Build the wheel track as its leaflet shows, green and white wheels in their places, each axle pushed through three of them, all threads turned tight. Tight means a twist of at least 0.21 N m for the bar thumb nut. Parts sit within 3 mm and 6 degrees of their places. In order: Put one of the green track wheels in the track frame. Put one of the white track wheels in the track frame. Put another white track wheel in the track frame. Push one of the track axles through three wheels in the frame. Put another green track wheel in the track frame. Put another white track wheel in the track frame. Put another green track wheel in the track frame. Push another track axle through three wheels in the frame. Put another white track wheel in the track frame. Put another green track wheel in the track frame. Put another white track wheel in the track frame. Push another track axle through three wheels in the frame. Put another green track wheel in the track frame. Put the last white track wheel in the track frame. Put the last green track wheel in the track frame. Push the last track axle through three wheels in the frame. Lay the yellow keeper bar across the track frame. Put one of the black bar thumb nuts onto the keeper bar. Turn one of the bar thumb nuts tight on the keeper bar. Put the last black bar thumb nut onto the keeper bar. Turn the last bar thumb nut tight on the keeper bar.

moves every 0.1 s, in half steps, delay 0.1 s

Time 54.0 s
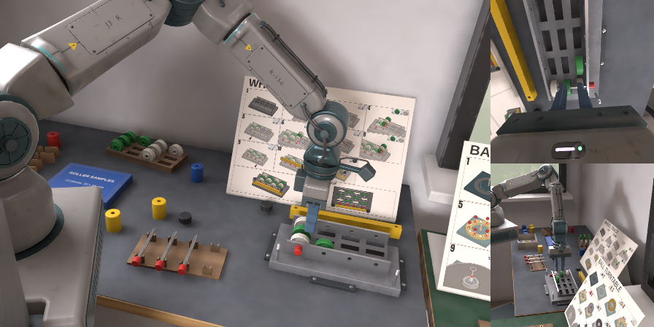C530 R543645441500600499474499403020e475536453

R396500587500504500500e406480546
R398500589500506500500
R398500594500506500500
R402500593500504500500
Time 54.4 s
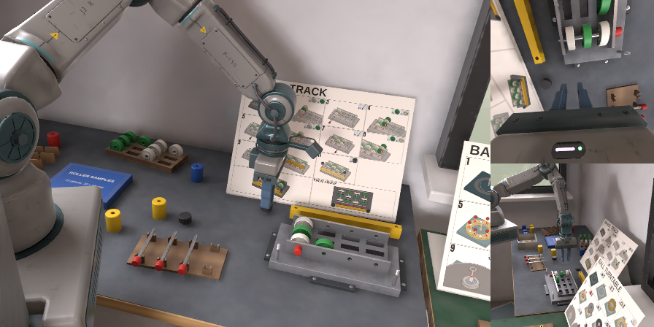C530 R521645460500600500471500404020e456530463

R403500595500504500500
R407502597500506500500e410508525
R410500602e414518525
R414500605501504502500
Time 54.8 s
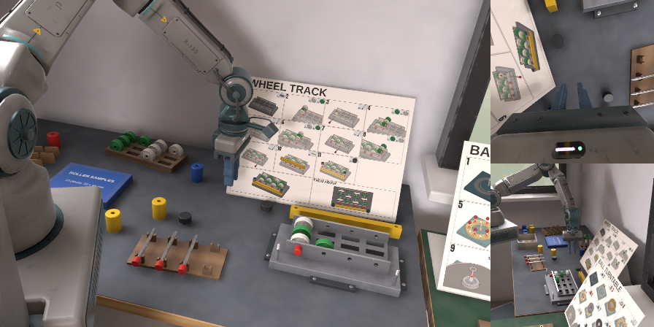C530 R501645480501600499467500406020e436529468

R419500609501506502500
R422502609500506500500
R424502613500504500500
R425500614500504500500e447540514
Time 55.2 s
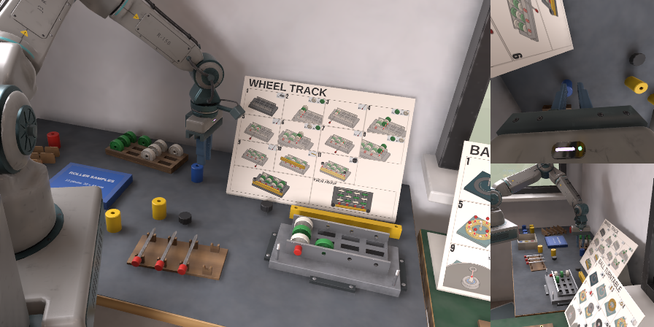C530 R484645503500600499464499407020e421534472

R427500613500506500500e455546514
R427502611e466550514
R441510588503504501500
R462516561
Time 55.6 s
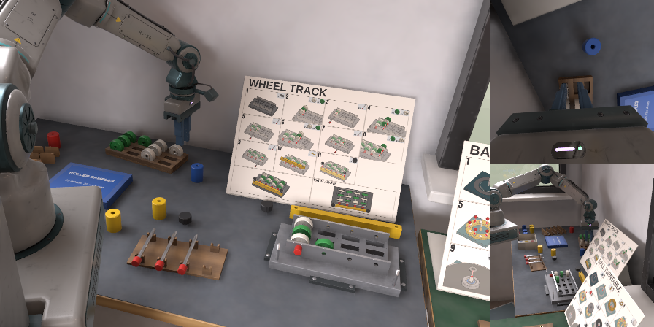C530 R468645527500600499461499408020e411544475

R481512530
R495504510
hold
hold
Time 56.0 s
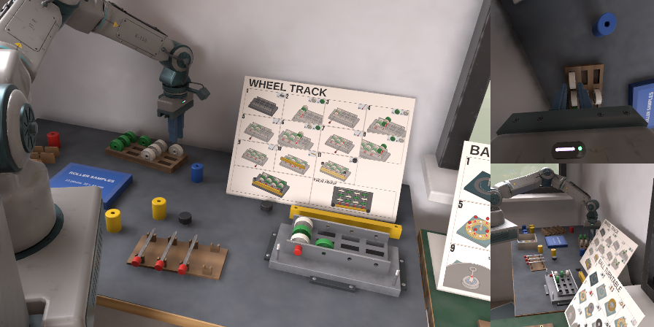C530 R465647533500600500460500408020e411549476

R500500500
hold
hold
R500514500
R497528499
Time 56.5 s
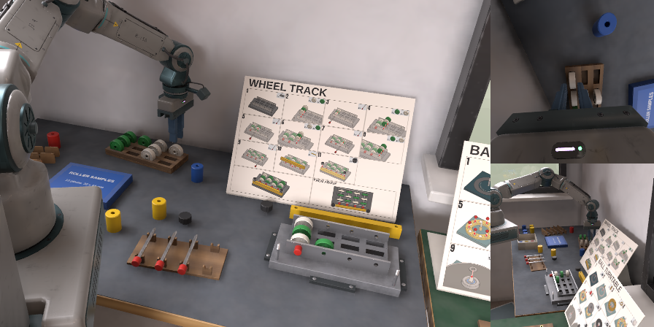C530 R465648533500600500460500408020e411548476

R499532498
R500524500
R500512500
R500504500
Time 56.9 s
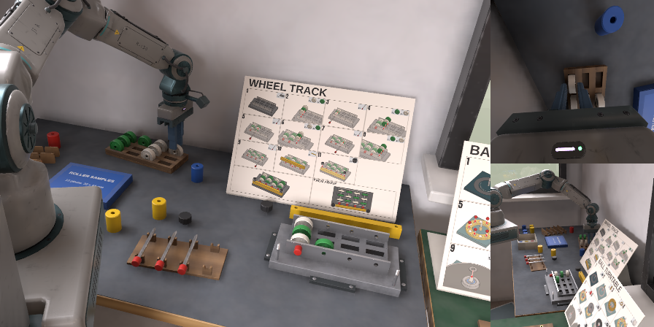C530 R464653533500600500460500408020e411552477

hold
R502500499500502500486
hold
hold
hold
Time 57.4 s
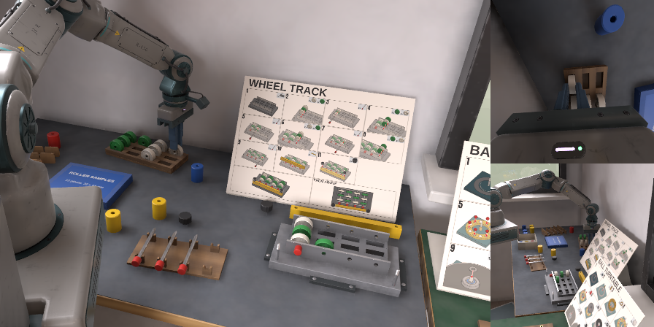C530 R464654533500600500459500409013e411552477

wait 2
R500486500
R500466500
R505434492500498500500
R515416479e492442484
R537438446500498500500e501442483
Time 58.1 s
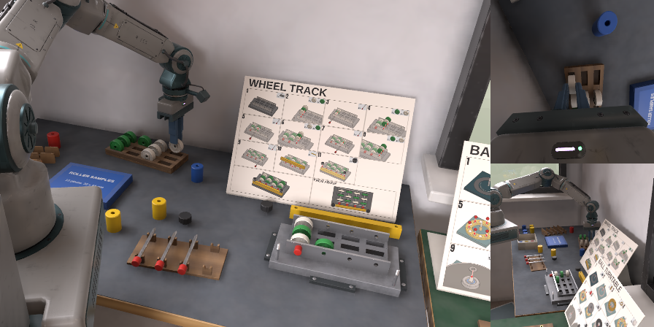C530 R465647532500600500459500409013e411547476

R561474416498496501500e517452485
R575496397498496501500e532458487
R578498393500496500500e539462488
R577500392500496500500
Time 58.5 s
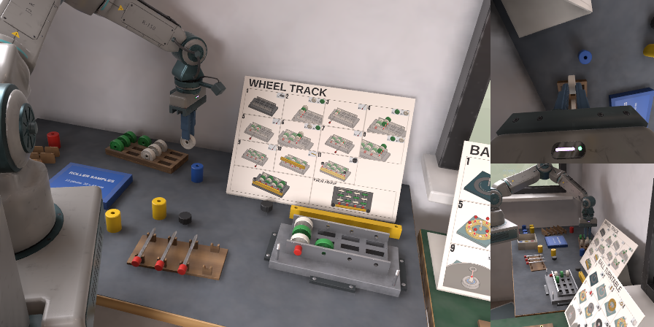C530 R476638517500600500462500408013e414536472

R578500393499494498500
R581500398
R582498400498496501500e565484488
R586500403498496501500
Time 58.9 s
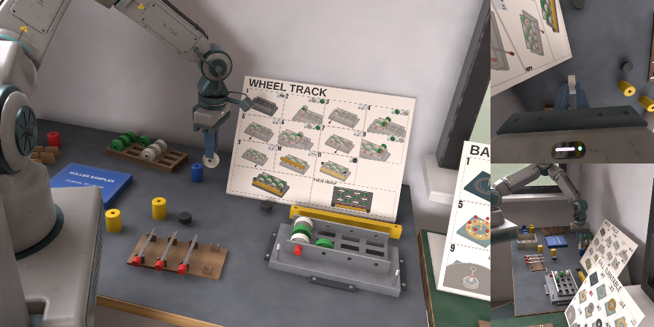C530 R492638494500600500465500406013e425529469

R589500405500494500500
R594498409
R595498411499496498500
R597500414499496498500e583512479
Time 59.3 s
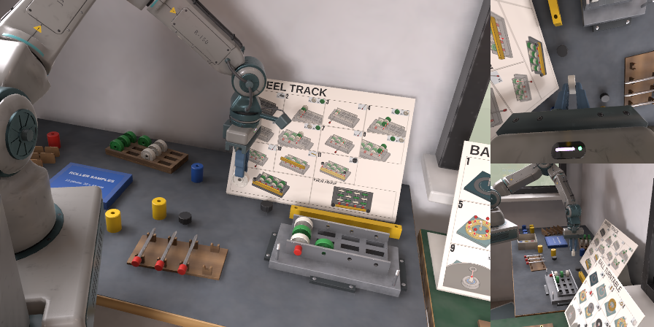C530 R511638474500600500468500405013e442526465

R599500417500494500500e586518475
R603500420e587520470
R606500420499496498500e588524464
R603500420499496498500e588526460
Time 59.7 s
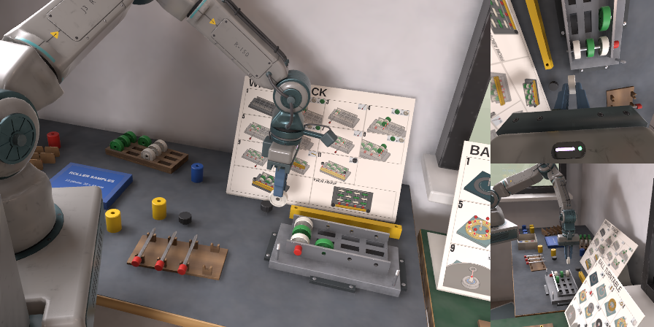C530 R533638456500600500471500404013e460530460

R598500426502496499500e584528457
R573510443502496499500
R545522465
R518532487
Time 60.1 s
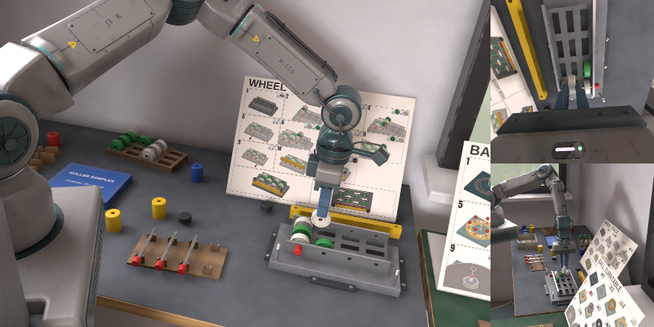C530 R552639441500600500474500403013e477535452

R505532497
R500522500
hold
hold
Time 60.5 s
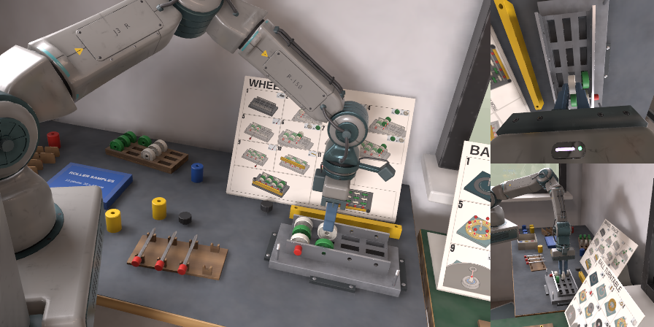C530 R555645439500600500475500403013e481540451

hold
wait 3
R500504500
R500508500
R500510500
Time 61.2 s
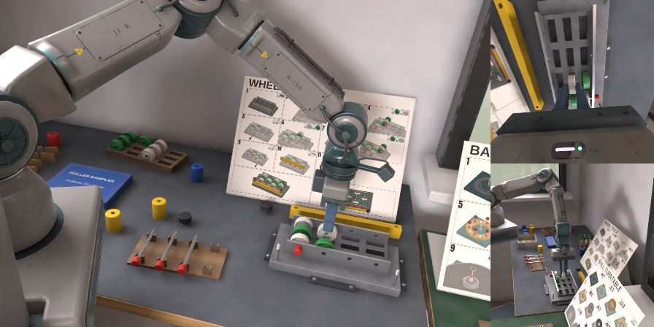C530 R555646440500600500475500403013e481540451

R500510500
R500510500
R500508500
R500504500
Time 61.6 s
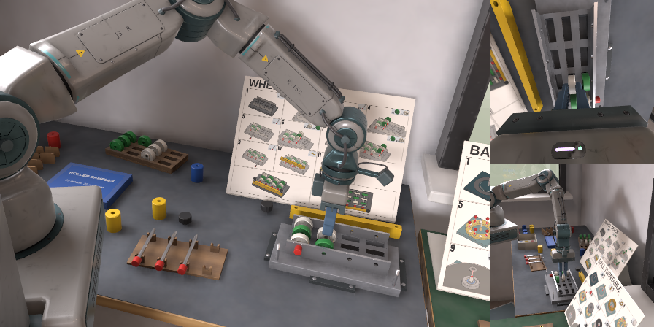C530 R555648439500600500475500403013e481541451

R500502500
hold
hold
R500506500
R500512500500500500510
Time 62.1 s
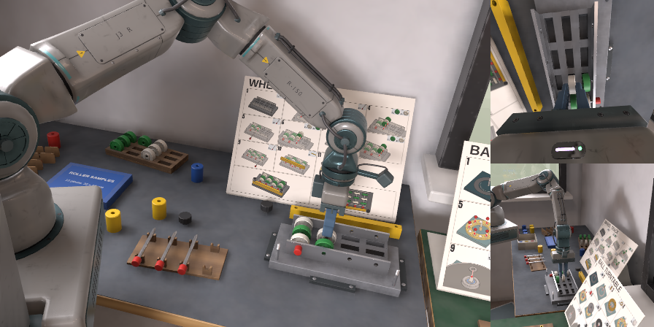C530 R555648439500600500475500403013e482542451

R500510500500500500507
hold
hold
hold
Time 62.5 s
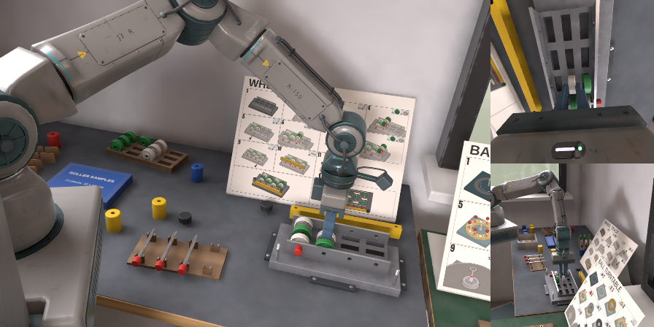C530 R555650439500600500475500403013e482543451

hold
hold
hold
R500486500
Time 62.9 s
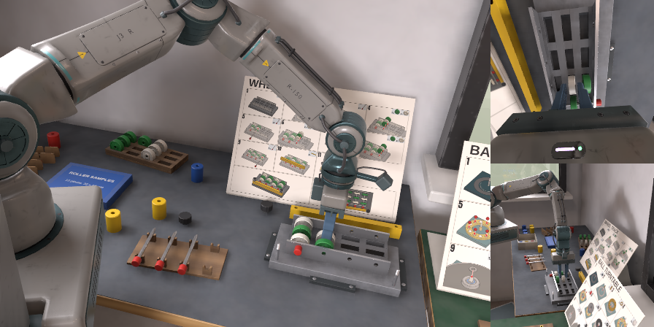C530 R555650439500600500475500403020e482543451

R494474506
R466474528
R432482554498502501500
R409490573498504501500e421472547
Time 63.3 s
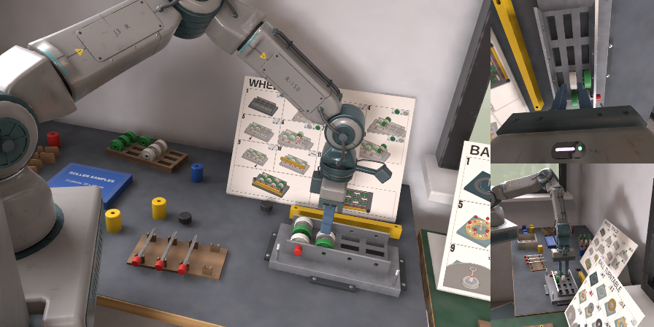C530 R552646442500600500475501403020e479539452

R401496580500504500500e413476546
R399500581500504500500e411478543
R398500579500504500500e413482537
R398498582501504502500
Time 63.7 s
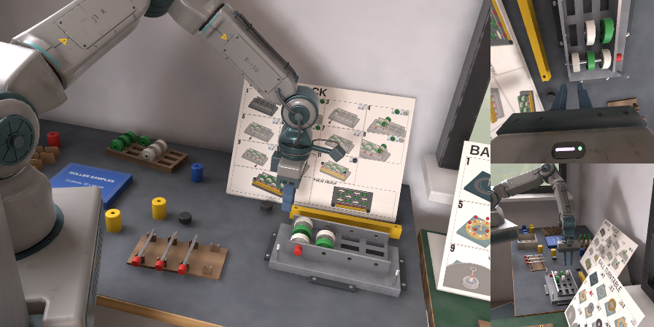C530 R532645458501600500472500404020e461533461

R398500582501504502500
R401500583498504501500
R402500584498504501500
R403500586500504500500e413502519
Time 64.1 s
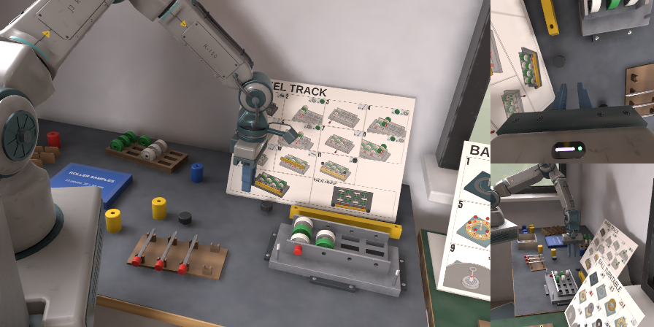C530 R511645475500600500469500405020e443530467

R404500585e414508518
R404500588500504500500e419510513
R405500589501504502500e425512508
R406500588501504502500e430518508
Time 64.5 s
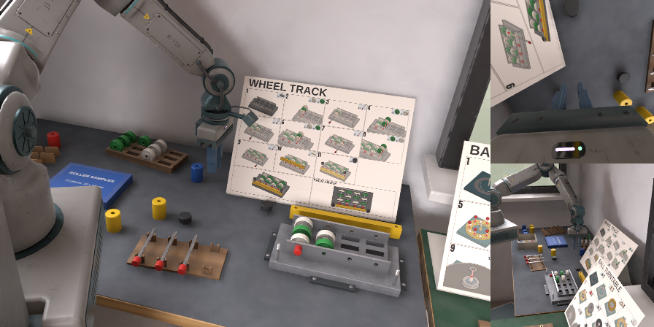C530 R490645493501600500466500406020e425531471

R407500590500504500500
R409500592500504500500
R410500591500504500500
R411500592501504502500
